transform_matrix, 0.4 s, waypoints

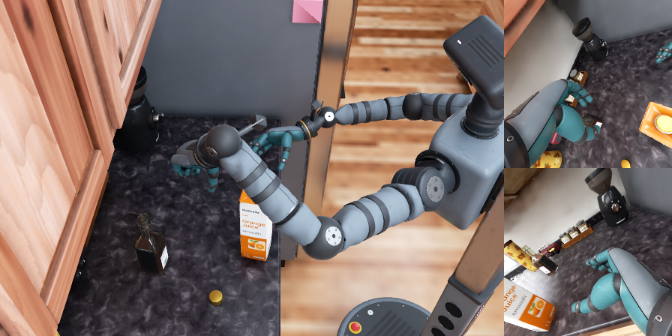R 479 231 97, -34 88 -33, 93 37 0, 82, tips 15 -1 125, 21 95 127, 4 97 125, -12 99 121, -28 99 105. L 396 504 296, -1 -1 -100, -100 2 0, 48, tips 15 -16 124, 24 -78 125, 6 -78 125, -9 -40 66, -22 -39 60. Camera -216 924 1116, 50 -46 -73, -68 -74 0
right matrix: -0.125 0.931 -0.344 0.479 0.311 0.366 0.877 0.231 0.942 0.003 -0.335 0.097; gripper: 0.082; thumb: 0.015 -0.001 0.125; index: 0.021 0.095 0.127; middle: 0.004 0.097 0.125; ring: -0.012 0.099 0.121; little: -0.028 0.099 0.105
left matrix: -0.021 -1.000 -0.005 0.396 -1.000 0.021 -0.007 0.504 0.007 0.005 -1.000 0.296; gripper: 0.048; thumb: 0.015 -0.016 0.124; index: 0.024 -0.078 0.125; middle: 0.006 -0.078 0.125; ring: -0.009 -0.040 0.066; little: -0.022 -0.039 0.060

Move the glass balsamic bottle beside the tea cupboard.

right matrix: -0.125 0.930 -0.344 0.478 0.311 0.366 0.877 0.232 0.942 0.002 -0.335 0.097; gripper: 0.086; index: 0.021 0.100 0.125; ring: -0.012 0.098 0.121; little: -0.028 0.099 0.106
left matrix: 0.281 -0.960 0.001 0.436 -0.960 -0.281 -0.002 0.577 0.002 -0.001 -1.000 0.266; thumb: 0.015 -0.015 0.124; index: 0.024 -0.079 0.125; ring: -0.010 -0.040 0.065; little: -0.021 -0.039 0.060
